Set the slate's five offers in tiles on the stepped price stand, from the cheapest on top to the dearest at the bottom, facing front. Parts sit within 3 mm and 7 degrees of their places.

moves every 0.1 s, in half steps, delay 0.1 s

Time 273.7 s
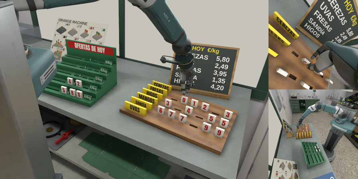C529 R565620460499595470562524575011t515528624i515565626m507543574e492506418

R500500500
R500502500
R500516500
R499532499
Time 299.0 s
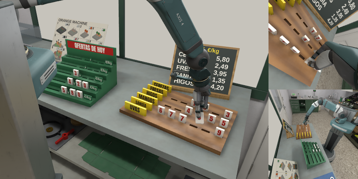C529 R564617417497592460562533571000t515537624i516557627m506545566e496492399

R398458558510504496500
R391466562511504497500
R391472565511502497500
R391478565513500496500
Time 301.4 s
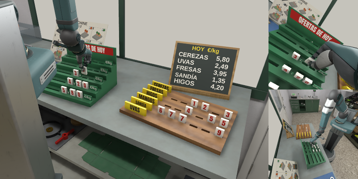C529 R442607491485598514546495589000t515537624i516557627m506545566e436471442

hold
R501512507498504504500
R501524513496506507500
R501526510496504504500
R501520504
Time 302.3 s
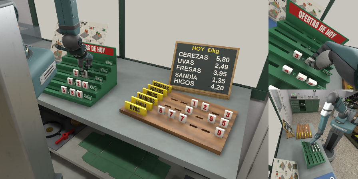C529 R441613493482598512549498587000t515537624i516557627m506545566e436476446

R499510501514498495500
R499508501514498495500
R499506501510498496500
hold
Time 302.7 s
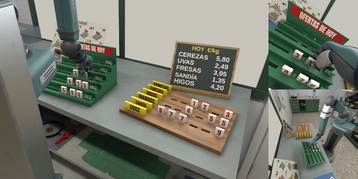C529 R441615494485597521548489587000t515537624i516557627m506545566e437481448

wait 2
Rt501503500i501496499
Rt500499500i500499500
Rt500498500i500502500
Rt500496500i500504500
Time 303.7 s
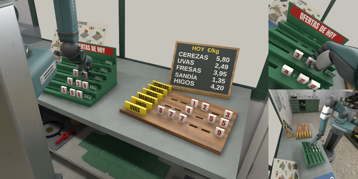C529 R441616494485596522547487587008t515531625i515563626m506544568e437482449

R500490500i499500500m500500502
R499474499i500499500m500500502
R507470493i500499500m500500502
R523474487497504497500
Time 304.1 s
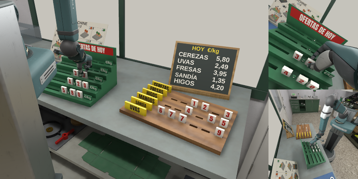C529 R441613494485596523547487587007t515531625i515563626m507543572e436480448

R546482476495506494500t500497500i500503500
R573488464492508491500
R593490456490512490500
R608494448489514488500
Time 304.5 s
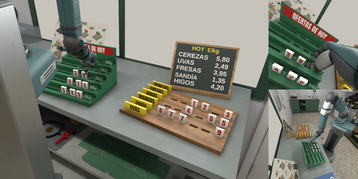C529 R453609488491598519551488585010t515529625i515565625m507543574e444473441

R615496444486514488500
R619498443486514488500
R620498444485514490500
R622500443485512490500
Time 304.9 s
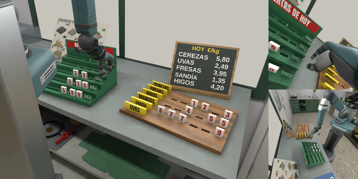C529 R474608477499599511558491581011t515528625i515565625m507543574e454472435

R621502441483512491500
R621502441485512492500
R622502443485510492500
R622504443483508494500
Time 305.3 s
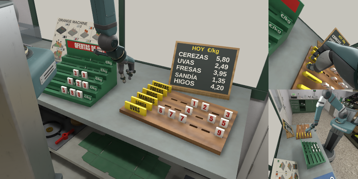C529 R503609463506600498565497576011t515528625i515565625m507543574e469472423

R621504441485508495500
R621506441485506495500
R619506443484504498500
R619506443484504498500
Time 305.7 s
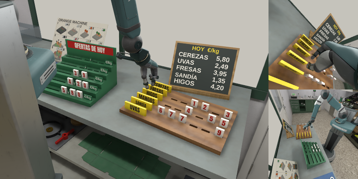C529 R525609453508599488569503573011t515528625i515565625m507543574e477474417

R619508443486502497500
R618510441486500500500
R618510441486498500500
R618510441486498500500
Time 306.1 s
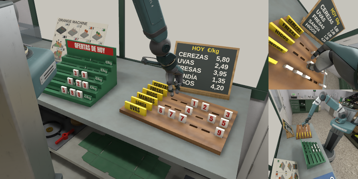C529 R551611440508597476570511571011t515528625i515565625m507543574e487482409

R616514442487496501500
R618516444487496501500
R612518447487494501500
R603520449490494501500
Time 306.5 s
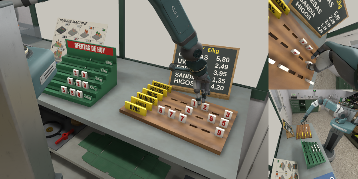C529 R579615426507594466568521571011t515528625i515565625m507543574e498501400

R583524460492496500500
R559526472494496500500
R533520485
R514510495
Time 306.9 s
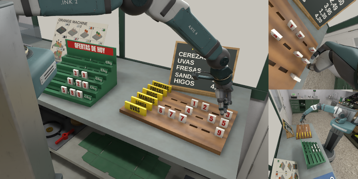C529 R594619418507592461565526571011t515528625i515565625m507543574e502516397

hold
hold
R499518499
R499534499
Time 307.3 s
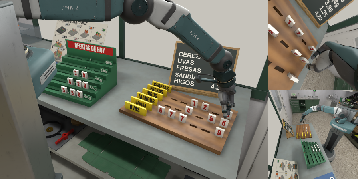C529 R596620417507591460565526572011t515528625i515565625m507543574e502519397

R499538499
R500532500
R500524500
R499516501t500506500i500495500
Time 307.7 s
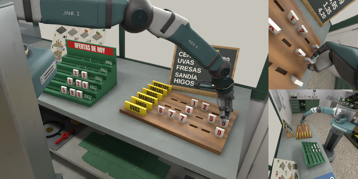C529 R596628417507591460565526571011t515528625i515565625m507543574e502526397

hold
Rt500506500i500495500
R500500500t500505500i501494500
Rt500505500i501495500
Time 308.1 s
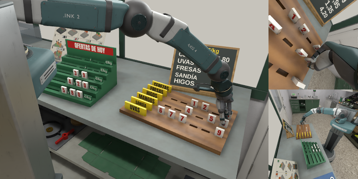C529 R596630417507591460565526572004t515533625i515561626m507543574e502528397

Rt500505500i501494500
Rt500503499i500497499
Rt501506498i501494498m500500498
Rm500500497
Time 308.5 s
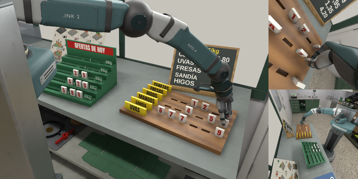C529 R596630417507591460565526572000t515536625i516558626m507543574e502528397

R493494504500498500500t500508498i501492498m500500497
R486490508t500507498m500500497
R484492509500498500500
R488494508m500500497
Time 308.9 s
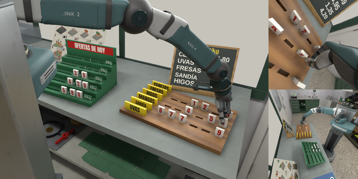C529 R594629418508591460564526572000t515537625i516558626m507543571e502525397

R491490505499498501500
R493482504
R491472505m500501498
R490462507500500500500
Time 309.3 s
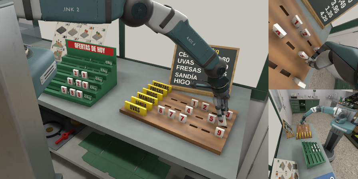C529 R592627419508591460563526573000t515537625i516557626m507543568e502521398

R484444509500498500500
R477424513
R468404519501498501500
R460394522501498501500
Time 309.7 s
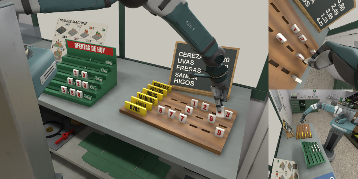C529 R589615422509591461563526574000t515537625i516557626m507544567e500507399

R453392526503498500500
R444392528
R437396529504500502500
R434400532504500502500
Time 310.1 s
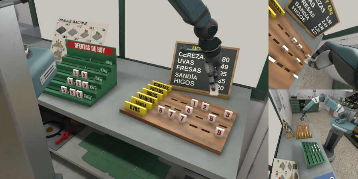C529 R579592427510592463562524575000t515537625i516557626m507544567e491483400

R428406535506500503500
R421412536507502502500
R415418539507502502500
R410424541508500503500
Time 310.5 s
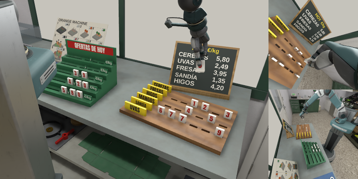C529 R563571434510594467562520576000t515537625i516557626m507544567e477464400

R405432543508500503500
R403438543508500503500
R398446547511500503500
R394454548511500503500
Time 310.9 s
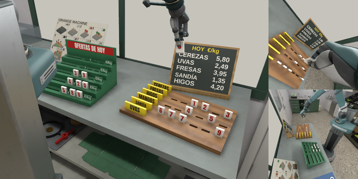C529 R543556443509596473562516577000t515537625i516557626m507544567e460451398

R391464548511500506500
R388472551511498506500
R387480552513496505500
R385490553513496505500
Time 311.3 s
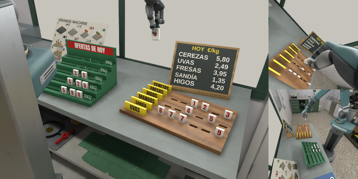C529 R520548453507598481561511579000t515537625i516557626m507544567e444443395

R384500552513496507500
R384510552511494509500
R385522553511492509500
R388532553511492509500
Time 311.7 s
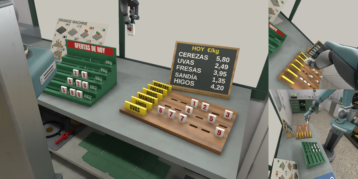C529 R496548464504599490557506582000t515537625i516557626m507544567e434440392

R391544551512492510500
R394556551512492510500
R402570548510492510500
R410580544510492510500
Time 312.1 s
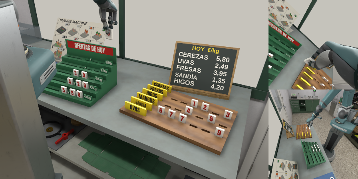C529 R474557474499600499552502585000t515537625i516557626m507544567e432440396

R420592540508494509500
R430602536507494507500
R442610532505496506500
R457614527505498506500
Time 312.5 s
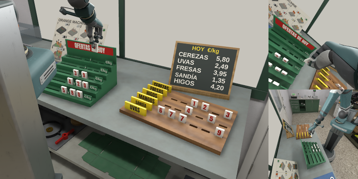C529 R458576482493600504548500588000t515537625i516557626m507544567e435447413

R471610522504498504500
R481602515
R490580510
R496556504
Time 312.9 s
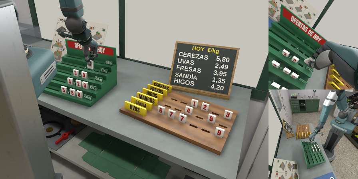C529 R451599487490599506546500589000t515537625i516557626m507544567e439463434

R499530501
hold
hold
hold
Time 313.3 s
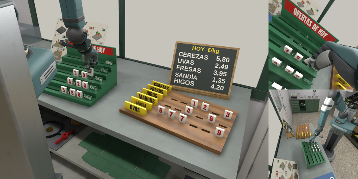C529 R450607487489599506546500589000t515537625i516557626m507544567e440469439

R504512504500504503500t501505499
R507526507500508506500
R505528506
R501520504
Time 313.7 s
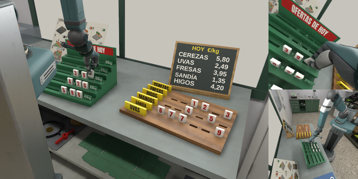C529 R451610488487599506549501587000t515537625i516557626m507544567e441472441

R499514501
R500512500
R501512501
R500510503503500500500
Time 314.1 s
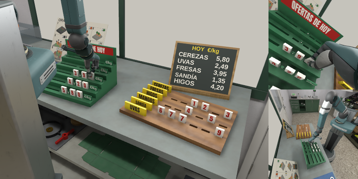C529 R451614489487599506549501587000t515537625i516557626m507544567e442475443

R497506503509500497500
R496504501514500495500
R496504501517498495500
R496506501514498495500
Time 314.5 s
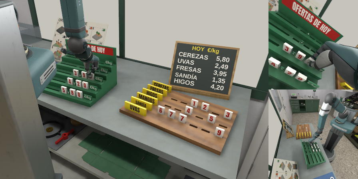C529 R451615490489598514549493587000t515537625i516557626m507544567e442478445

R497506500511498495500
R497504500510498496500
hold
R500502500
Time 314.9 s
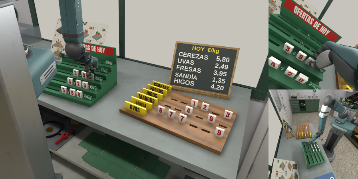C529 R450616490492597521547485587000t515537625i516557626m507544567e442481447

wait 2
Rt500503499i500496499
Rt499500500i500499500
Rt500498500i500502500
Rt500496500i499504500
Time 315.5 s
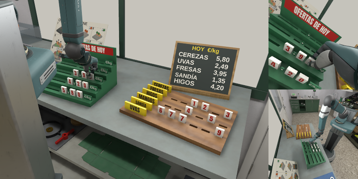C529 R450616490492597522547484587000t515536625i516557626m507544567e442482447

Rt500493499i499507499m500500502
hold
Rt500497500i500503500
Rt500501500m500500502
